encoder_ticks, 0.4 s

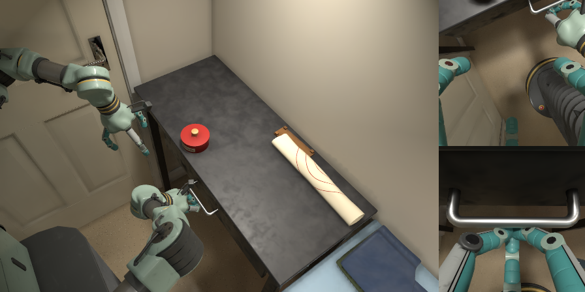R joints 99 -11 -128 91 -145 74 39, 554 102 734, 63 1 -78, -38 -87 -32, 0, tips 0 -6 147, 5 5 146, -6 4 147. L joints 130 57 -117 115 -101 91 -56, 463 279 962, 20 -11 -97, 12 -98 14, 109, tips 0 63 147, 54 -31 147, -54 -31 147. Torso joints 231. Base. Camera 336 -356 1732, 34 50 -80, 84 -55 2
3172,1922,593,3081,396,2890,2496,0,0,-6,147,5,5,146,-6,4,147,3527,2692,722,3354,902,3087,1415,109,0,63,147,54,-31,147,-54,-31,147,231,0,0,2048

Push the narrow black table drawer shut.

3169,1925,595,3061,406,2878,2479,2,0,5,140,-8,-5,137,9,-5,137,3527,2692,722,3353,902,3087,1414,110,0,63,146,54,-32,147,-55,-32,147,231,0,0,2048
